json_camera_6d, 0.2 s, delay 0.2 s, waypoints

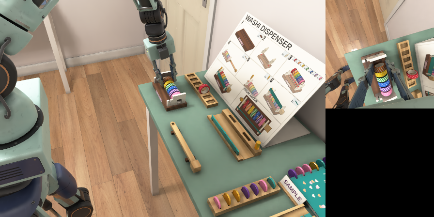R 18 -119 1049, 19 67 72, 92 -37 10, 40. Base. Camera 672, 0 -74 -67
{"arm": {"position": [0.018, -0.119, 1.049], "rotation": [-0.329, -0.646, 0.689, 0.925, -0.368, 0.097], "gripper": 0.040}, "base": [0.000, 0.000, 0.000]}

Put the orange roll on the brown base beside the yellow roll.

{"arm": {"position": [0.017, -0.116, 1.051], "rotation": [-0.338, -0.643, 0.688, 0.923, -0.371, 0.106], "gripper": 0.038}, "base": [0.000, 0.000, 0.000]}
